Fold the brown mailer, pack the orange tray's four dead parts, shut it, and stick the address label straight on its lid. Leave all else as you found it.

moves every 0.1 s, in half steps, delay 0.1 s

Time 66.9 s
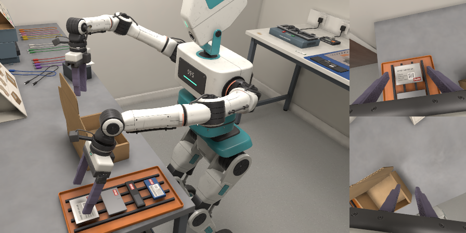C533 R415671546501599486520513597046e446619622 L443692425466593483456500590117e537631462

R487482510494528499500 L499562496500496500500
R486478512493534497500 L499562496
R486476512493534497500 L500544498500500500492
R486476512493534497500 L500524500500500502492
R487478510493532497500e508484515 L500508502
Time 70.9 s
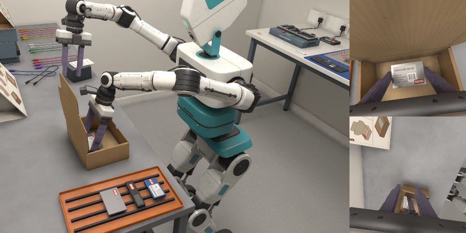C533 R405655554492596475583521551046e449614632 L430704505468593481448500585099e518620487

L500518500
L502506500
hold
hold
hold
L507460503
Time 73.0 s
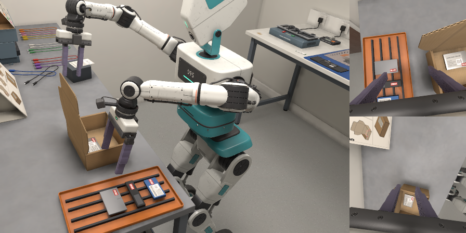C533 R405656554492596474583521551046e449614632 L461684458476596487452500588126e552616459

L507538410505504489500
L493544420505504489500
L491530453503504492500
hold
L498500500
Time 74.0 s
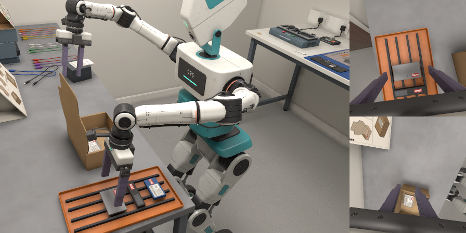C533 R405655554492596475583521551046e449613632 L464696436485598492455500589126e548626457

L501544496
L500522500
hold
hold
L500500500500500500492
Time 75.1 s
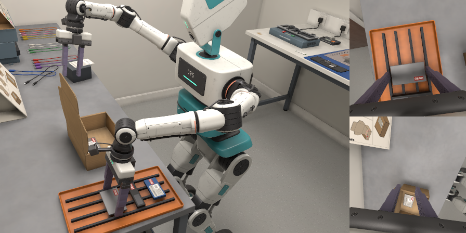C533 R405655554492596475583521551046e449613632 L465706435485598492454500589110e548630455

hold
L500500500500500500492
hold
L500500500500500500492
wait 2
L501454506e503474508
L502412516
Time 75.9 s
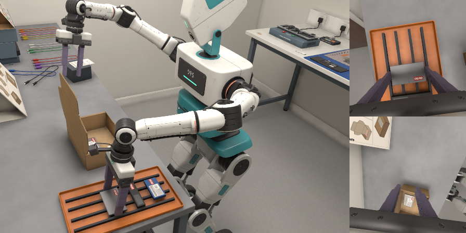C533 R405655554492596475583521551046e449613632 L465706435484598492454500589103e548630455

L505406546500498500500
L506430572500496500500
L495452590500496500500
L478470598502496500500
L460486599e455476535
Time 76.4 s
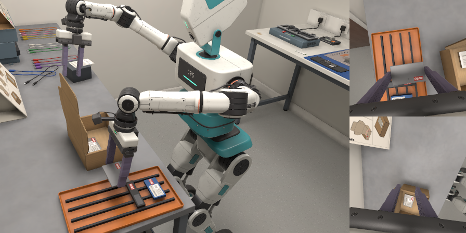C533 R405655554492596475583521551046e449614632 L465686449484598491452500588103e551619459

L447496597500498500500e442480543
L443498593500498500500e438488547
L443500593
L441500593500498500500
L443502593
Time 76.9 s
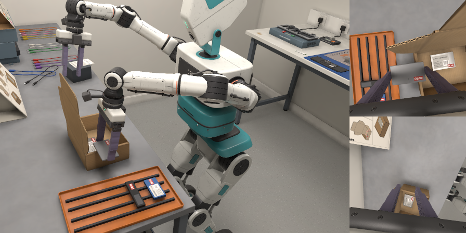C533 R405656554492596475583521551046e449613632 L451684475485598491450500587103e535615470

L443500593500498502500
L442506591
L443524583500498502500
L451550568e450530560
L465578537e466536533
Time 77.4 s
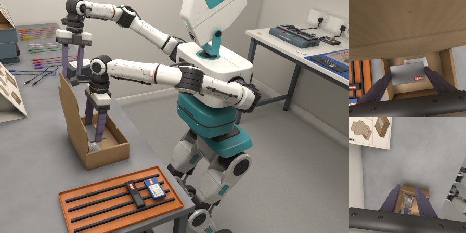C533 R405655554492596475583521551046e449613632 L435686500485598490448501585103e518619488

L481592509
L491576495
L497548496502500500514
L500520500500500500500
L502506500
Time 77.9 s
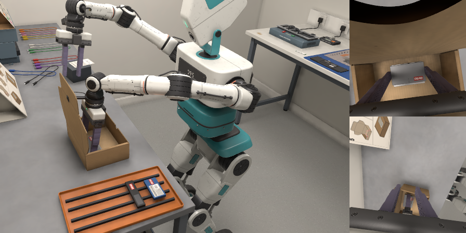C533 R405655554492596475583521551046e449613632 L430705505485598491448500585103e512628492

hold
hold
hold
hold
hold
L505456503
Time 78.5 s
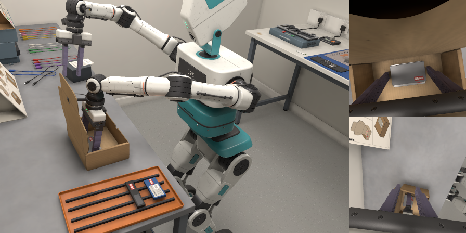C533 R405655554492596475583521551046e449613632 L430706505485598490448500585117e512628492

L513412504
L526398496
L540414486500502500497
L557444463
L575472447502502498500e568460436
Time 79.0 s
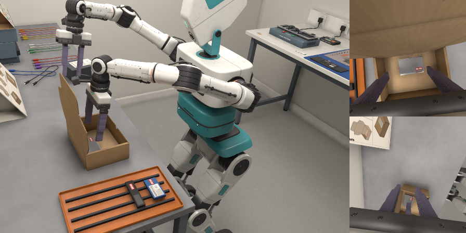C533 R405656554492596474583521551046e449613632 L437685503484598490449500586117e518618489

L582492438502502498500
L582500436500502498500
L581502434500502498500
L581502434500504498500
L581502434e584498450
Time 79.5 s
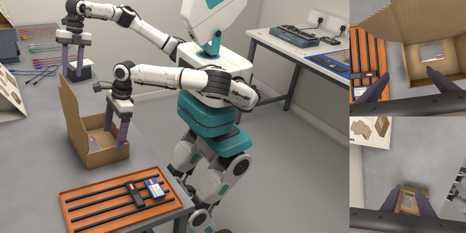C533 R405656554492596474583521551046e449613632 L459684486484598491451500587114e539611470

L582504436500502498500e585502455
L579508434500502498500e583512458
L577516430500502498500e581522460
L573522429500504498500e580528464
L571528429500504498500e576534469
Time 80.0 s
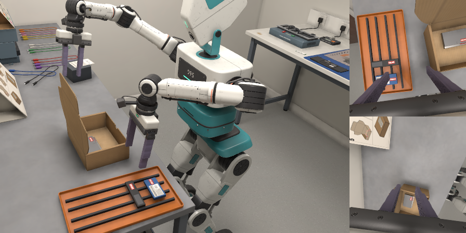C533 R405655554492596474583521551046e449614632 L481686468484598491453500588114e563614457

L569532429500504498500
L563530432e567552474
L538518458e540538484
hold
hold
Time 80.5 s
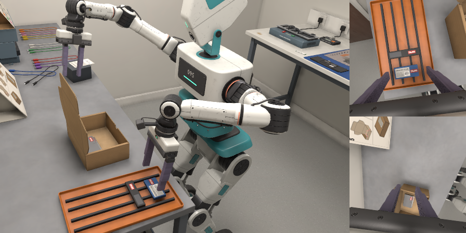C533 R405655554492596475583521551046e449614632 L496693452484598492455500589114e581625450

hold
L507534493500500500503
L510564488
L509564491502498500500
L502544498
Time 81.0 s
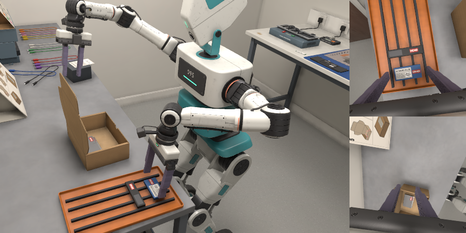C533 R405655554492596475583521551046e449614632 L497701451484598492455500589115e582628449

L500522502
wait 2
L500500498500500500492
hold
L500500500
hold
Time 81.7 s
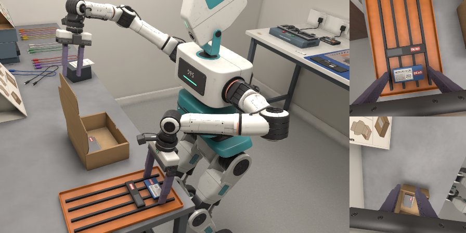C533 R405655554492596475583521551046e449613632 L497706451485598492455500589117e582630449

L500500500500500500492
hold
L500500500500500500492
hold
L500500500500500500492
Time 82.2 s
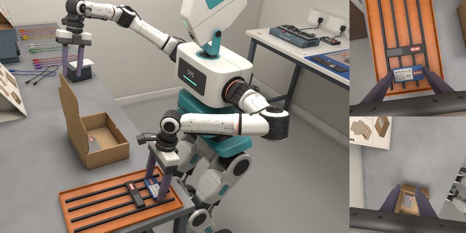C533 R405655554492596475583521551046e449613632 L497706451485598492455500589093e582630449

hold
L500500500500500500492
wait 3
L495454505
L486412514e490462512
L465414539
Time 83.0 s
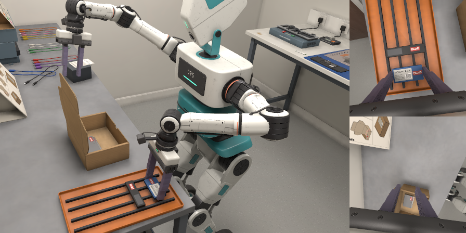C533 R405656554492596475583521551046e449614632 L497702451484598492455500589089e582629449

L444440561500498500500
L432460574500496500500
L427470579500496500500e416458532
L427480583e415462539
L429486585500498502500
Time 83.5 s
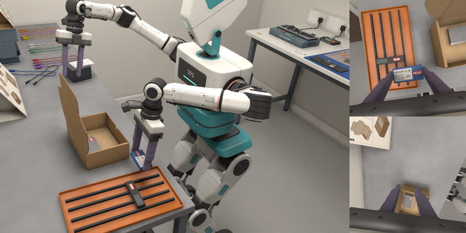C533 R405655554492596475583521551046e449613632 L482686467485599491453500588089e565617455

L432492587500496502500
L432496587
L432500589500498500500e421488554
L432500589e422490562
L434502588500498502500e426498563
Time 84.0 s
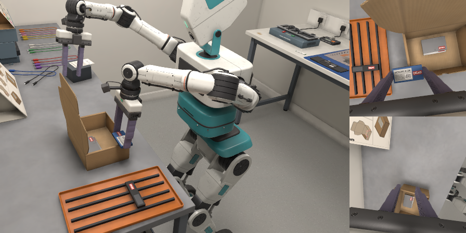C533 R405655554492596475583521551046e449613632 L463684491486599491450501587089e541612468

L436508586502496502500e430506565
L442532575
L452560559500498502500
L472588532
L491598509
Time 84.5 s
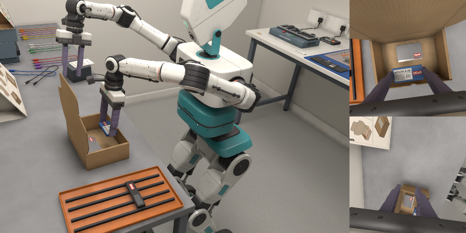C533 R405655554492596475583521551046e449613632 L446691512486599491448501585089e522615485

L500578500
L502548498500500502514
L502520500
hold
L500502498
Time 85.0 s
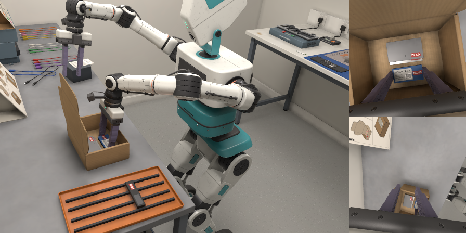C533 R405655554492596475583521551046e449613632 L445708514485598491448500585089e519623484

hold
hold
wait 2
L500456498e509476505
L501410496e517456508
L506390487500496500500e525452503
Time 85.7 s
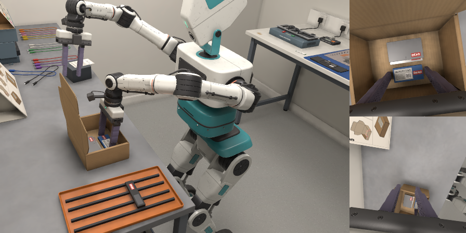C533 R405656554492596475583521551046e449614632 L445705513485598491448500585103e519621484

L516404473502488498500
L529436447504476497500
L542470425504466499492
L549492416504462499500
L549498416506462497500e550492456
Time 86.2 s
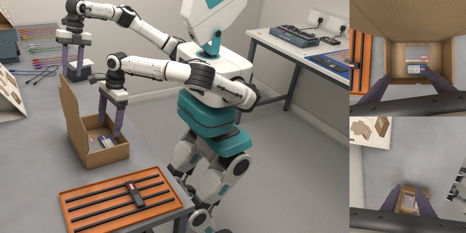C533 R405656554492596474583521551046e449613632 L451684503487599490434499575103e529612479

L547502417506462497500
L547502417504462497500
L549502416504464497492
L547502417504464497500
L547502417504462497492e546504471
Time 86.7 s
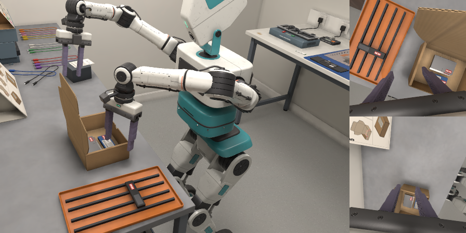C533 R405655554492596474583521551046e449613632 L465684480491599492412496547087e543612467

L545502419504462497500e545502475
L538504428504462499492
L531508437504462499500
L525512448504464497492
L520514457504464497500
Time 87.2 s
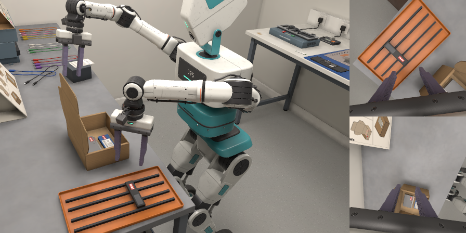C533 R405655554492596474583521551046e449613632 L476685459495600494401496513071e554614460

L515518462504462497492e504520487
L511520466504462497500e502524488
L508520469504462499492
L508518471504462499500
L508518471504464499500
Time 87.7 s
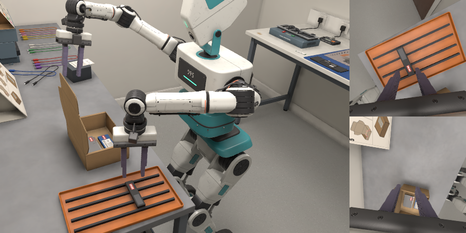C533 R405656554492596475583521551046e449614632 L480690449499600497403498477047e556619457

L506518473504466497500
L504512483504478499500
hold
L500498500500500500497
L500498500498502500497
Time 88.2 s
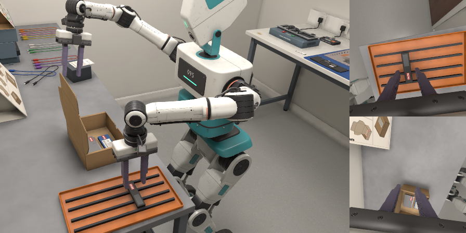C533 R405655554492596475583521551046e449613632 L481693444500600500411500454047e556621456

hold
L500500500500500500500
hold
hold
hold
